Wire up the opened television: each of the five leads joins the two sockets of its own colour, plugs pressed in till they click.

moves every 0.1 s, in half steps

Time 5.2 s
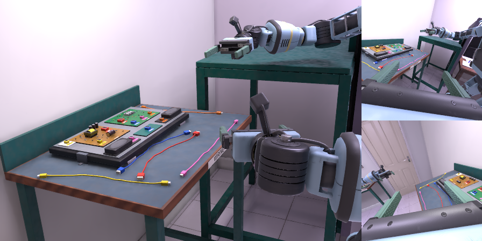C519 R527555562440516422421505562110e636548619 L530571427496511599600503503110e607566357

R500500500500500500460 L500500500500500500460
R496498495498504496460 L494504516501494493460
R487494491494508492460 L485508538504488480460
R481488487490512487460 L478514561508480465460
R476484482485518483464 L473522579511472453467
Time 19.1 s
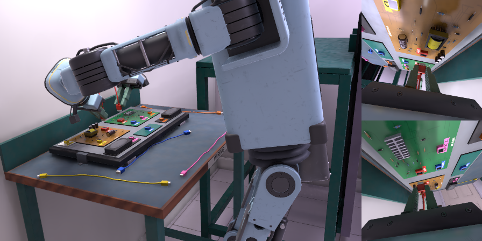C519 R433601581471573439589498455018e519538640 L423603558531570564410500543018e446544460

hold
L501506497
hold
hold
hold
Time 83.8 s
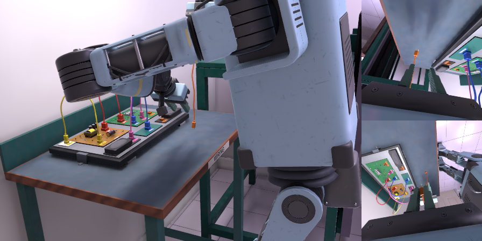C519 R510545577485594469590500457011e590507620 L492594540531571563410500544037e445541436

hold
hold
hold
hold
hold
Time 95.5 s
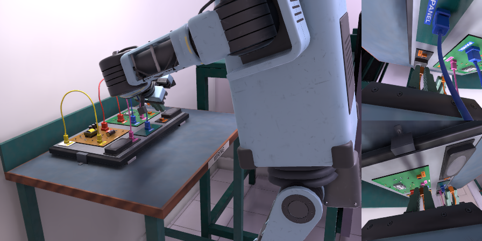C519 R460606600469570436590499456011e544538611 L473604578530571564410500543011e460548468

L499504498
hold
hold
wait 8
R501510502501498502500 L498510501500502500500
R501518502 L497518499499502498500
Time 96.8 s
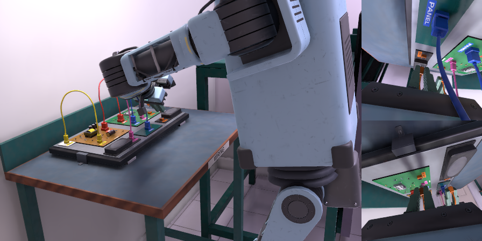C519 R460607601469570436590500456011e544539611 L472605578530571564410500543011e461548468

R500520500499500503500 L499520498
R500516500 L500514500
R500514500 L500512500
R500512500 L500512500
R500512500502500499500 L500512500
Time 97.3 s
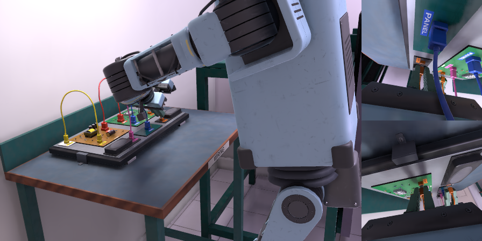C519 R460611601468570436590501456011e543542609 L472610578531571563410501543011e462551469

R500514500504500498500 L500514500498500501500
R501522502505500496500 L499524498495500503500
R501528506506500495500 L498530496493500503500
R503526505 L498530496493500503500
hold
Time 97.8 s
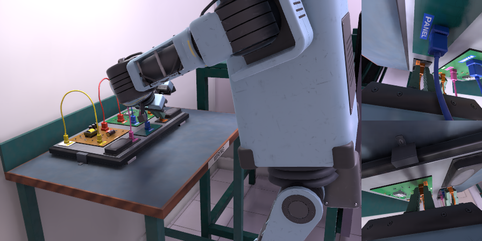C519 R460613600469571437590501456011e541543608 L472611578530571563410500543011e464552469

hold
L498526496
L498530496490500502500
L498532496
hold
L498534496491502504500
hold
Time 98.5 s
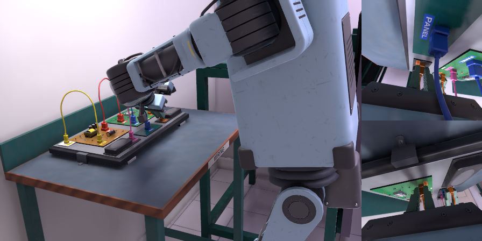C519 R460613600469570436590501456011e542543608 L472611578530571564410500543011e464552470

hold
R502512504504500498500 L499518498495500503500e497492503
R502502504500500500516 L500504500498500501516
R501500502 L500500500
hold
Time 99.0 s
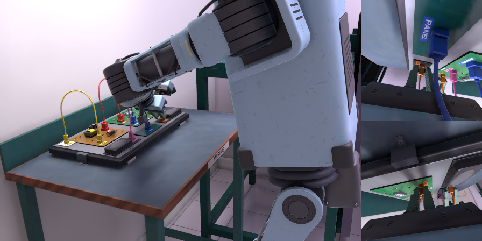C519 R460613600468569435590500456011e543543609 L472612577530571564410501543026e462552469

hold
hold
R501500502
hold
hold
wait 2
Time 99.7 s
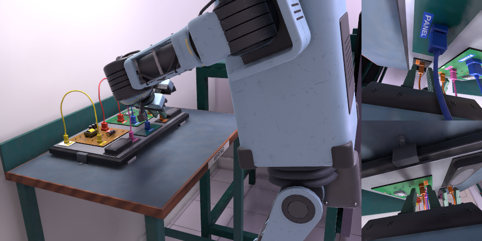C519 R460612601468571437590501456027e543542609 L472611578530572563410500543027e462551469

R502506499
R502508499 L502506499
hold
L500504500
hold
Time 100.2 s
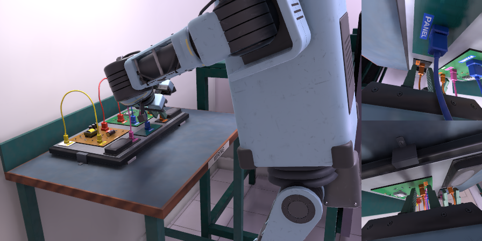C519 R460613601468570437590501456027e543543609 L472611578530572563410500543027e463551469

hold
R508492512505500496500 L500480487
R514478526510500493500 L506456475
R520460539518500492500 L539450475
R525452544523500487500 L583460475501502497500e475460485
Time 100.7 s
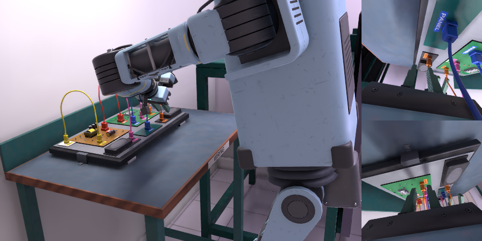C519 R463606607472578444590501456027e546537612 L478603573530572563410500543027e457546464

R527442549521500488500 L606464471
R527434549515500491534 L603458461499500498534
R526432545508500494500 L570440447494500501500
R522430543 L531418439486500504500
R518434538e510468507 L492412444476500511500e477408484
